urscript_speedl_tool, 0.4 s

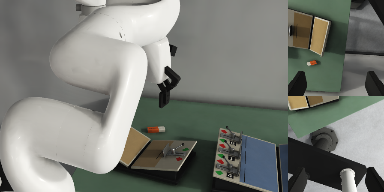R 8 487 1018, -1 100 8, 81 5 -58, 89. L -135 526 1318, 1 100 -2, -99 2 15, 89. Camera 846, 0 43 90, 100 0 0

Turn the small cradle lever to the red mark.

speedl(in_tool([0.163, -0.039, 0.143, 0.03, 0.15, 0.32]), a=5) # right
rq_move(74) # right
speedl(in_tool([0.000, 0.000, 0.000, 0.00, 0.00, 0.00]), a=5) # left
rq_move(0) # left
